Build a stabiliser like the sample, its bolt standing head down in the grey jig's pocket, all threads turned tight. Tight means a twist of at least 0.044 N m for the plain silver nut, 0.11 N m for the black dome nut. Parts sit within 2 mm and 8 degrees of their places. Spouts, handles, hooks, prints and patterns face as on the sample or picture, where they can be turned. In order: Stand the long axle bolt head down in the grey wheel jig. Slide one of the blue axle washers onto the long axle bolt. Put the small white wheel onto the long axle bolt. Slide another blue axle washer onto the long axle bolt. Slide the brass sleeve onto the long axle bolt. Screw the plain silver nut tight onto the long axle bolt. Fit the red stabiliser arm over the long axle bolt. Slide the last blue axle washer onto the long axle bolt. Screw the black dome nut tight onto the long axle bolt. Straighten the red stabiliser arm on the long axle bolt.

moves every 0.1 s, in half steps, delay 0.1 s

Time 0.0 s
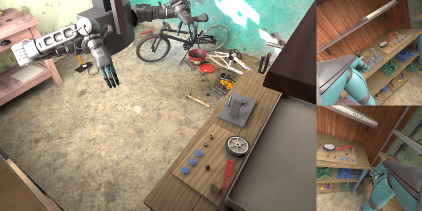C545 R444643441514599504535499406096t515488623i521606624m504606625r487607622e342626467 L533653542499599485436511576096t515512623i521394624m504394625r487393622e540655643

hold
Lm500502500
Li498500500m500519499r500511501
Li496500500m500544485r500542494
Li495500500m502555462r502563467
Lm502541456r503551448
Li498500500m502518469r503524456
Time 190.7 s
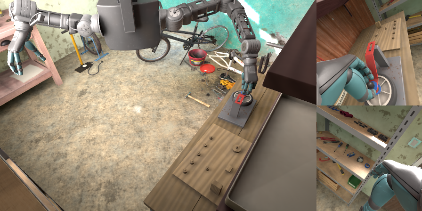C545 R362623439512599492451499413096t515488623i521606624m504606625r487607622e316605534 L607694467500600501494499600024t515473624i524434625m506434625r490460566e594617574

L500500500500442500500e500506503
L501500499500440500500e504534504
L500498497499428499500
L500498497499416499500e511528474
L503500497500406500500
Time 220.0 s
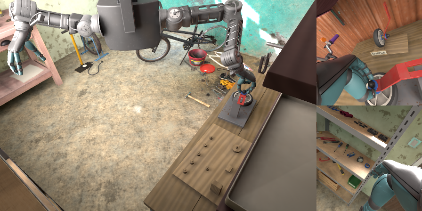C545 R362623439512599492451499413096t515488623i521606624m504606625r487607622e316605534 L607696467500600500400500503025t515473624i524434625m506433626r490460566e598625555

hold
hold
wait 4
Lt500496500i500505500m500506500
L500502500
Lt500496500i500505500m500506500
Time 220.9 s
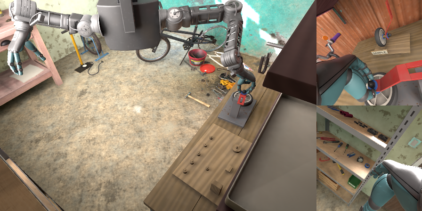C545 R362623439512599492451499413096t515488623i521606624m504606625r487607622e316605534 L607696467500600500400500502023t515472624i524435626m506434626r490460566e598626554

Lt500496500i500506500m500501499
L497500500m500500499
Lt500499500i500502499m500503499
Lt501491497i499505497m500508497r500500499
Lt502481493i498510496m499512495r500500497
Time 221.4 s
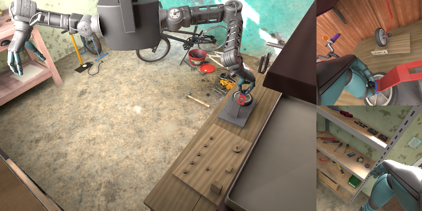C545 R362623439512599492451499413096t515488623i521606624m504606625r487607622e316605534 L607696467500600500400500502014t515468624i524440626m506437626r490460566e599626554

L500500500500508500500t502476491i497512496m499515494
L499500501500532500500r500500497
L499502501500550500500m499516493r500500497
L499502501500552500500i498513495e494476544
L497502503499540501500m500515493r500500497
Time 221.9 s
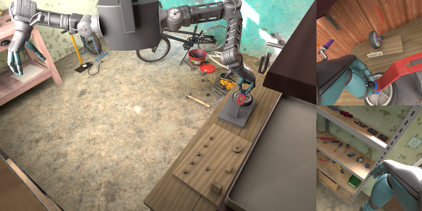C545 R362623439512599492451499413096t515488623i521606624m504606625r487607622e316605534 L607696467501600500402501522011t517466624i523441626m505438626r490460562e598623559

L496502501499522501500t499479491
L497502500r500499497
hold
Lt497479492r500499498
L497502500500498503500t498486495i498509497m500509496
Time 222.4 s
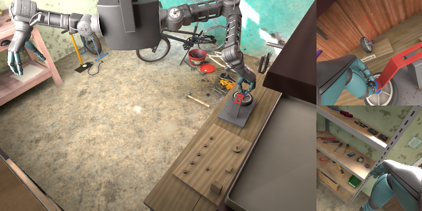C545 R362623439512599492451499413096t515488623i521606624m504606625r487607622e316605534 L607696467501600500408501540011t518465623i524440626m505439626r490459558e597620564

L496500499500490503500t499497499i500502499m500502499r500500501
L496500499501484501500t500501500i500498500m500498500
L499500499500488500500t500504500i500496500m500496500
L500498500500492500500t500506500i500493500m500495500r500501501
L500500500500488500500t499505500m501496499r500501504
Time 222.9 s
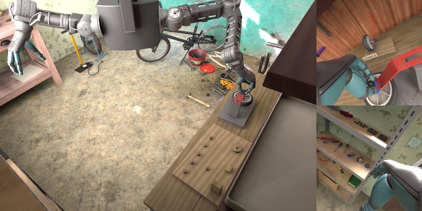C545 R362623439512599492451499413096t515488623i521606624m504606625r487607622e316605534 L607696467500600500405500533015t518467624i524438626m505437626r490459558e597621562

L501500499500478500500t498503501i499497500r500501506
L501502499500466500500t498502501i499500500m501500500
L501502499500464500500m501501500r500500504
L500502500500478500500
L500500500
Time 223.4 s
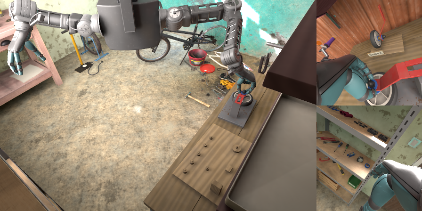C545 R362623439512599492451499413096t515488623i521606624m504606625r487607622e316605534 L607696467500600500401500511025t516473625i524433626m506433626r490460565e598625557

hold
hold
Lt499494500i500506500m500505500
hold
Li500506500m500505500
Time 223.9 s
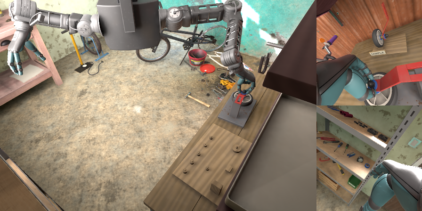C545 R362623439512599492451499413096t515488623i521606624m504606625r487607622e316605534 L607696467500600500400500508019t515470625i524436626m506436626r490460566e598625556

Lt500495500i500501500m500500499
Lt501493498i499505498m500504498
Lt502484494i499509497m499509496r500500497
Lt502481492i498512496m499512495
Lt502484494i498509497m500510496r500500497
L499500501500508500500m500511495r500500497
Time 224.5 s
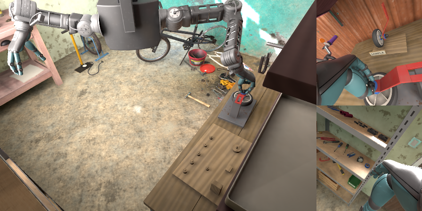C545 R362623439512599492451499413096t515488623i521606624m504606625r487607622e316605534 L607696467500600500400500508012t515465624i524440625m506437625r490460564e598625556

L499500501500530500500i498509497r500500497
L499500501500548500500t501485495m500511496r500500497
L499500501500554500500t500484495m500511496r500499497
L500500500499550501500t499481493i498511496m500512495
L499500499499542501500t498479492i498512496m500513495r500499498
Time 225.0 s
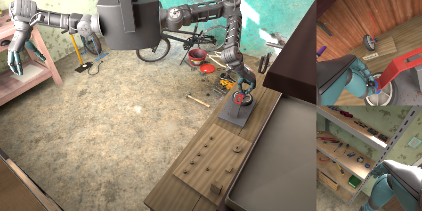C545 R362623439512599492451499413096t515488623i521606624m504606625r487607622e316605534 L607696467501600500407501536012t518465624i523440625m506438625r490460559e597621562

L497500500499532501500t497477491i498513495m500513494r500499498
L496500499499518501500
Lt495478491i498514495r499499499
Lt494478491r499499499
hold
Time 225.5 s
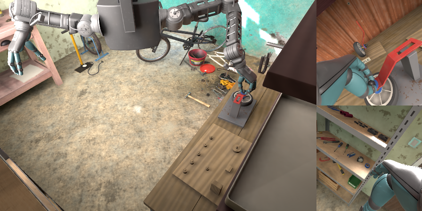C545 R362623439512599492451499413096t515488623i521606624m504606625r487607622e316605534 L608696468501600500418501557011t520465624i524439626m505439626r490458556e596617567

L497500497500498503500t496486495i498510497m500509496
L497500497500490503500t499497499i500502499m500502499
L497498497500484500500t500502500i500498500m500498500r501501501
L497498497500488500500t500504500i500496500m500496500
L499498499t500505500i500494500m500495500
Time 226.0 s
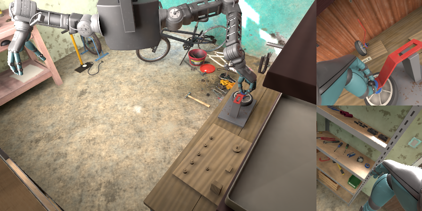C545 R362623439512599492451499413096t515488623i521606624m504606625r487607622e316605534 L607696467500600500415500552013t519466624i524438626m505438626r489457556e596618566

L500500500500492500500t498505500i500496500m501496499r500501505
L501502501500486500500t497504501m501499500r500501505
L501502499500476500500t497502500i500501500m501500500r500501506
L501500499500472500500t498501500i500501500r500501505
hold
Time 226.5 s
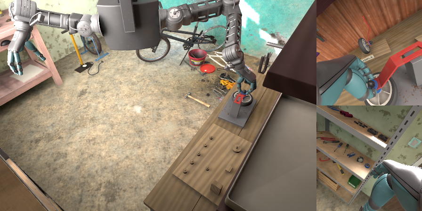C545 R362623439512599492451499413096t515488623i521606624m504606625r487607622e316605534 L607696467500600500409500541024t517472625i524433626m506433626r490459562e597619564

L500500500500494500500t499501500r500500503
hold
hold
Lt500495500i500506500m500506500
hold
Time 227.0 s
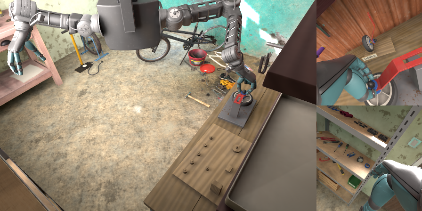C545 R362623439512599492451499413096t515488623i521606624m504606625r487607622e316605534 L607696467500600500406500534024t515473624i524434626m506433626r490460566e597621562

Li500507500m500506500
Lt500496500i500505499m500501499
Lt499496500i499502499
Lt500494498i499504498m500505498r500500499
Lt501486495i498508497m499510496r500500497
Lt502484494i498510497m499512496
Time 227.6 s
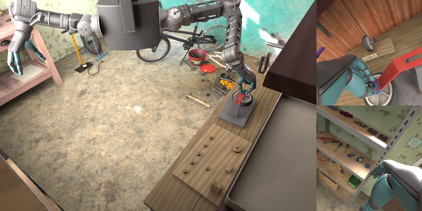C545 R362623439512599492451499413096t515488623i521606624m504606625r487607622e316605534 L607696467500600500406500534013t515467624i524440625m506437626r490460566e597621562

L500500500500508500500r500500497
L500502503500534500500t502484494r500500497
L500502503500554500500t501484494i498510497m500511495r500500497e489480540
L499502504500554500500t500482493i498511496m500512494r500500497
L497500503499542501500t498480492i498514495m500512494r500500497
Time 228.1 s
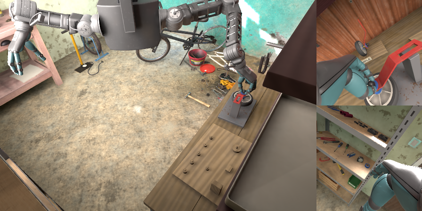C545 R362623439512599492451499413096t515488623i521606624m504606625r487607622e316605534 L608696467501600500418501557011t519466624i524440626m505439626r490460561e596618566

L497500500499524501500t497479492i497516494m500513494
Lt495480492m501511495r500499498
L499502501501502501500t496480492i497517493r500499498
Lt496480492
hold
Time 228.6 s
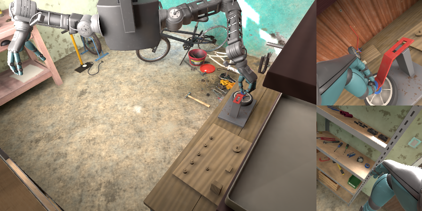C545 R362623439512599492451499413096t515488623i521606624m504606625r487607622e316605534 L608696467500600500428500569008t518464623i524442625m506442624r490459557e595616570

Li497513495r500499499
L500502500500496500500t497486495i497508497m499506497
L499500501500488500500t499497499i499502499m500502499r500500501
L499498501500484500500t500502500i500499500m500499500r500501501
L501498501500490500500t501504500i501497500m501497500
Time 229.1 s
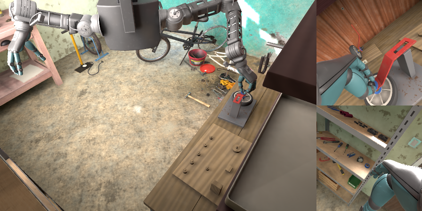C545 R362623439512599492451499413096t515488623i521606624m504606625r487607622e316605534 L607695467500600500424500565010t518465624i525441625m506441625r490458557e595616569

L501498499500494500500t500506500i500493500m500494500r500501501
L500500500500492500500t498507500i500493499m500493500r500501504
L500500500500486500500t498504501i499495500m500495501r500501506
L501502499500474500500t498501500i499498500r500501506
L501504499500470500500t498500500i499500500r500500505
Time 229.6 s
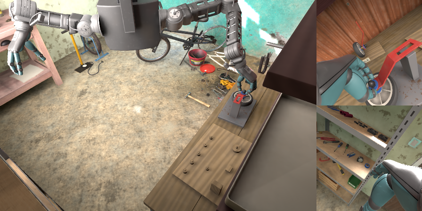C545 R362623439512599492451499413096t515488623i521606624m504606625r487607622e316605534 L608695468500600500417500556025t517473624i525433625m507433625r490460562e596617568

L499504499500482500500t499500500
hold
hold
hold
Lt500496500i500507500m500506499
Li500509500
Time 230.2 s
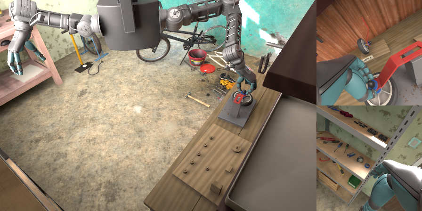C545 R362623439512599492451499413096t515488623i521606624m504606625r487607622e316605534 L607696467500600500411500546025t515473624i524434625m507433626r490460566e597619565

Lt500496500i500504500m500505500
L500500500t500496500i500499500m500499500
hold
Lt499496500
Lt500499500i499502500m500502500
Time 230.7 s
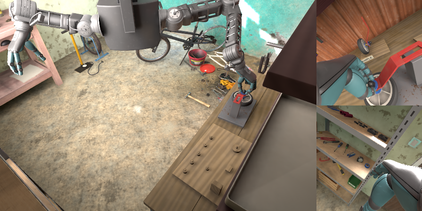C545 R362623439512599492451499413096t515488623i521606624m504606625r487607622e316605534 L607696467500600500411500547016t515467624i524437625m507436625r490460566e597619565

Lt501491497i499506498m499506498r500500499
Lt502485494i498510497m499509496r500500497
Lt502483494m499509496
L500500500500506500500m500510496r500500497
L500500500500528500500t501485495r500500497
L500500503500546500500
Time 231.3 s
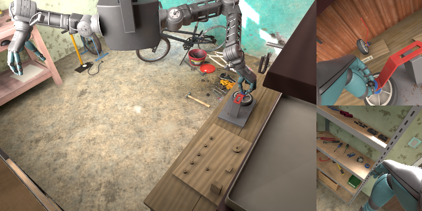C545 R362623439512599492451499413096t515488623i521606624m504606625r487607622e316605534 L608696467500600500413500550012t516465624i524439625m506437625r490460562e597619565

L499500501500548500500t500483494i499509497m500510496r500500497
L499500499500538500500t499480492i498512496m500511495
L499502499499520501500t497480492r500499497
Lm500506498
L500502500500502500500t497479491i498514495m500507497
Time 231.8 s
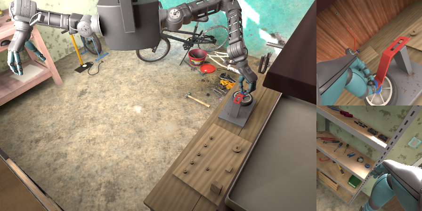C545 R362623439512599492451499413096t515488623i521606624m504606625r487607622e316605534 L608696467500600500433500574010t518464624i524437626m506441624r490459558e595614570

Lr500499499
Lm500508497
Lr499499499
L500502500501502501500
hold
hold
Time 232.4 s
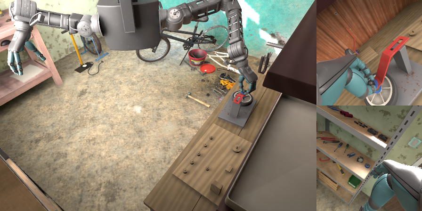C545 R362623439512599492451499413096t515488623i521606624m504606625r487607622e316605534 L608696467500600500434500575010t518464623i524437626m506441624r489458556e595614571

Lt496479492r500499500
hold
L500502500500502500500
hold
hold
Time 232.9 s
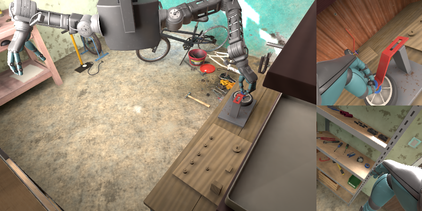C545 R362623439512599492451499413096t515488623i521606624m504606625r487607622e316605534 L608696467500600500435500576010t517464624i525438626m506441624r489457556e594614571

hold
Lt496480491
L500502500500502500500
hold
hold
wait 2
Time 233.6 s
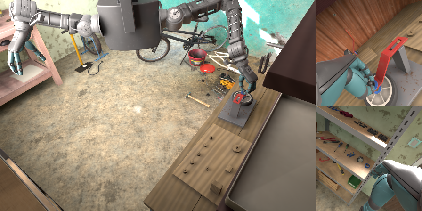C545 R362623439512599492451499413096t515488623i521606624m504606625r487607622e316605534 L608696467500600500436500577009t515463623i524440625m506440625r489457556e594614571

hold
L500504500500502500500
hold
hold
Li498511496m499509495
hold
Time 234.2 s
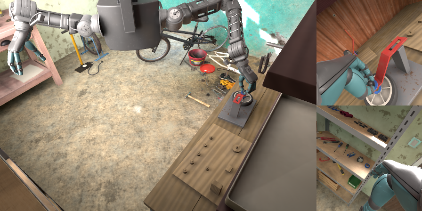C545 R362623439512599492451499413096t515488623i521606624m504606625r487607622e316605534 L608696467500600500437500577009t515464623i524440625m506440625r489457556e594614571

hold
L501502501500502500500
Lt501481493
hold
L500504500
L500502500500496500500t501488496i498507498m500506498
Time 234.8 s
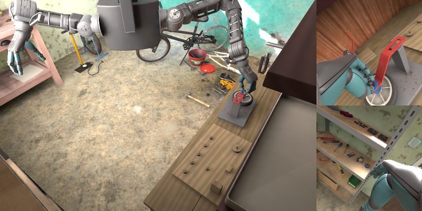C545 R362623439512599492451499413096t515488623i521606624m504606625r487607622e316605534 L608696467500600500437500578008t513463623i525440625m505440624r489457556e594614571

L500500500500488500500t500497499i500502499m500502499
L500498500500482500500t500501500i500498500m500498500
Lt500504500i500496500m500496500
L500498500500494500500t500504500i500496500m500496500
L501500501500490500500m500497500
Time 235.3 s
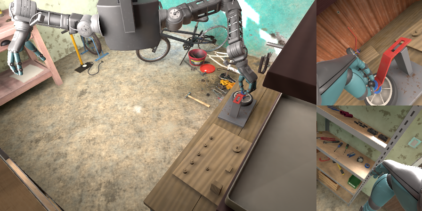C545 R362623439512599492451499413096t515488623i521606624m504606625r487607622e316605534 L608695467500600500431500572014t513466623i525437625m505437624r489457556e595615570

L501500499500482500500t501503500i500498500r500501502
L500502497500472500500t501504501i499499500m501499501r500501505
L499504499500470500500t502504501i499499500m501499501r500501505
L500504500500480500500t501503501m501499501r500501505
Lr501501504
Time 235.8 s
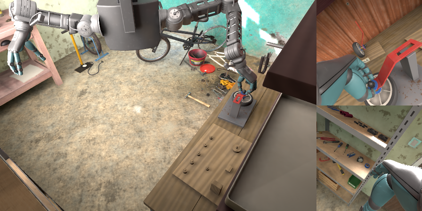C545 R362623439512599492451499413096t515488623i521606624m504606625r487607622e316605534 L607696467500600500418500557022t514471624i524434625m506435625r489458561e596617567

Lm500499500r501501504
Lr500501503
Lt501495500i500504500m500505500r500501502
Lm500505500
Li500504500m500505500
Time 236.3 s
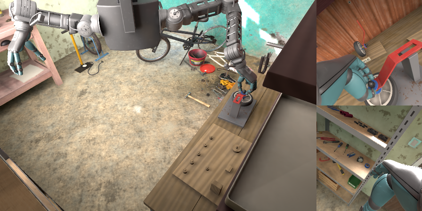C545 R362623439512599492451499413096t515488623i521606624m504606625r487607622e316605534 L608696467500600500417500556019t515470624i524436625m506436625r490460566e596617567

Lt500496500i500504500m500500499
Lt500501500i500502500
Lt500494498i499502499m500504498r500500499
Lt501485495i498506497m500509497r500500497
Lt501488496i498505498m500507498
L500500500500508500500i499506498r500500497
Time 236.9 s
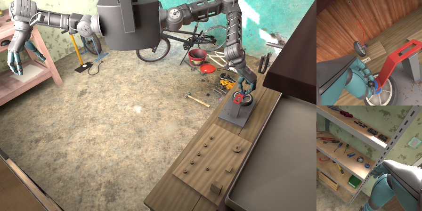C545 R362623439512599492451499413096t515488623i521606624m504606625r487607622e316605534 L608696467500600500417500556011t515465624i524438625m506441624r490460564e596617567

L500500500500530500500t501488496i499508498m500505498r500500497e495492517
L499500501500548500500t501486495m499506498
L497500500500550500500i498509497r500500497
L497502500500540500500i498510497m500506498
L497502500500522500500t498486495i498511496r500499497
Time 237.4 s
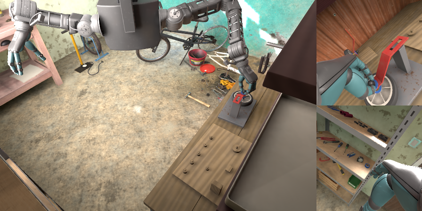C545 R362623439512599492451499413096t515488623i521606624m504606625r487607622e316605534 L608696467500600500438500579010t518465623i524437625m505442624r490460560e594614571

Lt498483494i499513496m500506498
Lt497481493i498514495m500507497r500499498
Lt497479492i498515495m500508496r500499498
L496502499500502503500
Lr500499499
hold
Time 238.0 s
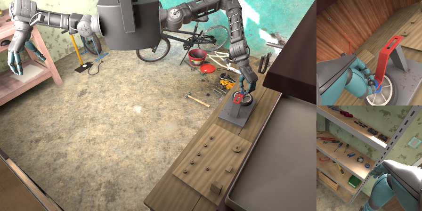C545 R362623439512599492451499413096t515488623i521606624m504606625r487607622e316605534 L608696468500600500444500583009t517464623i524438626m505442624r490458556e594613572

L496502499500500500500
hold
Lt497482493i497513495
hold
L497504497499502501500
hold
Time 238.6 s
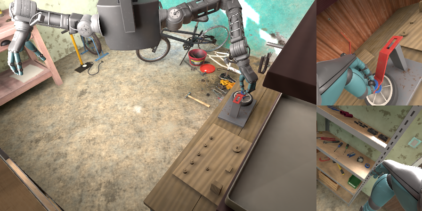C545 R362623439512599492451499413096t515488623i521606624m504606625r487607622e316605534 L608696468500600500445500583007t513462623i524439625m505443624r490457556e594613572

Lt504481493i498514495m500508497
L496502499
hold
L496502499500502500500t508482493i497514495
Lt508482493i496516494m500501500
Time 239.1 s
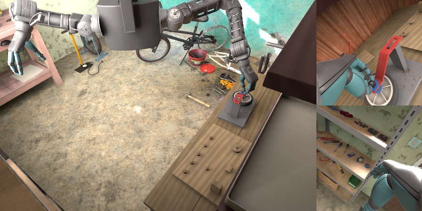C545 R362623439512599492451499413096t515488623i521606624m504606625r487607622e316605534 L608696468500600500445500584001t509460622i525440625m505450621r490457556e594613572

Lt509483494m500499501
hold
L496504499501500501500t509485495i498513496m501497502
Lt509487496i498512496m501497503
Lt509488496m501496503
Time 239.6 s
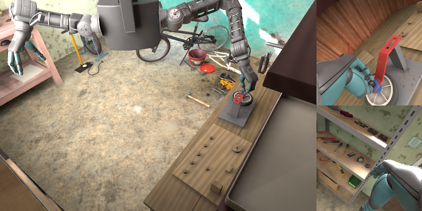C545 R362623439512599492451499413096t515488623i521606624m504606625r487607622e316605534 L608696468501600500447500585002t511461623i524439626m506450621r490457556e594613572

Lt509490497i498511496m500495503r500499500
Lt509492498m500493504
L494504497499502501500t509494498i498510497
Li498509497m501492504
Lt507494498
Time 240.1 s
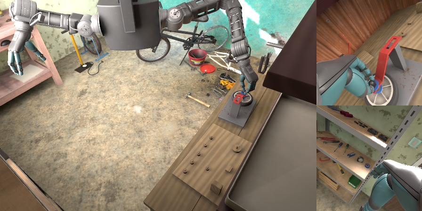C545 R362623439512599492451499413096t515488623i521606624m504606625r487607622e316605534 L608695468501600500447501585004t513463624i524439626m506449622r490457556e594613572

Lt506492498i498511496
Lt506490497i497513495m501494503
Lt506488496i497514495
hold
L493504499501496501500t504492498i498508498m500496502
L493502499501488501500t501498499i500502499m500499500
L494500497500484500500t500502500i500499500
L494500497500488500500t500504500i500497500m500497500
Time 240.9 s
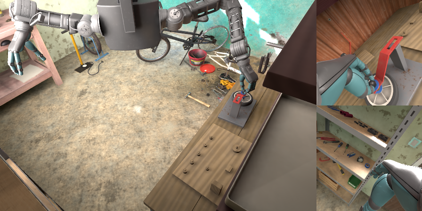C545 R362623439512599492451499413096t515488623i521606624m504606625r487607622e316605534 L608695468501600500443500582006t514464624i524438626m506448622r490457556e594613572

L497500497500492500500t501506500i500493500m500490501r500501501
L497500497499486501500t501507500i500493499m500486502r500502505
L497500497499476501500i500497500m501485503r500503506
L499504499500464500500i500501500r500502507
L501506499500462500500m500498501r500501505
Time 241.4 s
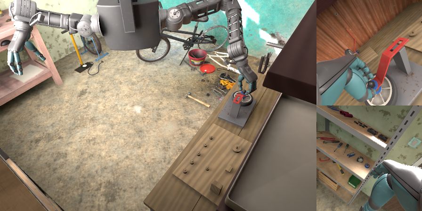C545 R362623439512599492451499413096t515488623i521606624m504606625r487607622e316605534 L607695467500600500431500573025t514472624i524431625m506433624r490459561e594614571

L501502499500476500500t501501501m500502501r500500504
hold
hold
hold
L500500500500492500500
L500500500500486500500
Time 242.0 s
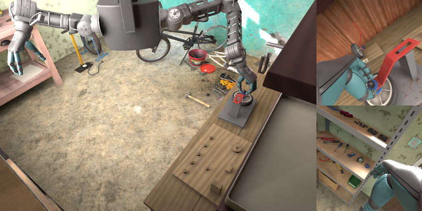C545 R362623439512599492451499413096t515488623i521606624m504606625r487607622e316605534 L607696467500600500422500562025t515473625i524433625m506434626r490460566e596616568

L499500499500482500500
L499502499500484500500
L500502500501490499500
hold
L500500500
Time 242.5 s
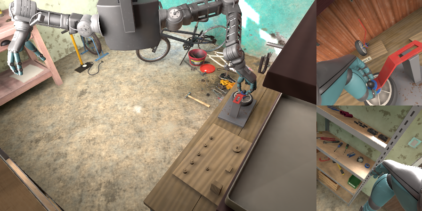C545 R362623439512599492451499413096t515488623i521606624m504606625r487607622e316605534 L607696467500600500414500551025t515473625i524433625m506434626r490460566e596618566

hold
Lt500494500i499505500m500506500
hold
Lt500494500i500505500m500506500
Lt500495500i500505500m500500499
Lt500495498i500502499m500504498
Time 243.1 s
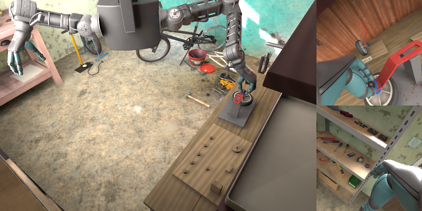C545 R362623439512599492451499413096t515488623i521606624m504606625r487607622e316605534 L608696467501600500414500551015t515468625i524438626m506438626r490460566e596618566

Lt501486495i499506498m499509496r500500498
Lt501483493i498508496m499512495r500500497
Li498508497
L500500500499504501500r500500497
L499500501499526501500r500500497
L499500501501548501500t501485495e491484530
